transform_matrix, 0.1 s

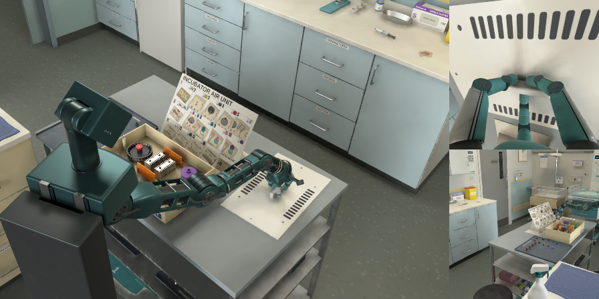R 680 -344 25, 23 -7 -97, -66 72 -21, 23, tips 0 -23 152, 12 7 154, -20 12 153. Base. Camera -618 -564 1308, 72 25 -65, 36 -93 4
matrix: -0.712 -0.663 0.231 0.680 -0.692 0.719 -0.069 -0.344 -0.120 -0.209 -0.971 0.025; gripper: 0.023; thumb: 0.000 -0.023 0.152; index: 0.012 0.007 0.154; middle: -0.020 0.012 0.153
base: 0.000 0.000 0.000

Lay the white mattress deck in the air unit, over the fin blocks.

matrix: -0.712 -0.663 0.231 0.680 -0.692 0.719 -0.069 -0.344 -0.120 -0.209 -0.971 0.029; gripper: 0.004; thumb: 0.000 -0.013 0.148; index: -0.004 -0.002 0.144; middle: -0.006 0.004 0.146
